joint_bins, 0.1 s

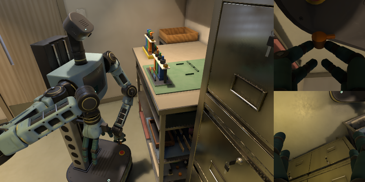R joints 93 94 -69 136 -73 106 134, 302 -329 894, 0 0 -100, 0 100 0, 112, tips 19 -66 131, 19 66 131, -19 66 131, -19 -66 131. L joints 29 13 -129 67 -137 61 -59, 99 193 318, -16 39 -91, -92 -38 0, 15, tips 19 15 131, 19 -16 131, -19 -11 129, -19 11 130. Torso joints 523. Base. Camera 605 -694 1402, -29 80 -52, 95 31 -6

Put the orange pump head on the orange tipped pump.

128 128 128 128 128 128 128 255 128 128 128 128 128 128 128 128 128 128 128 128 129 129 128 131 128 129 129 0 128 128 128 128 128 128 128 128 128 128 128 128 128 128 128 128
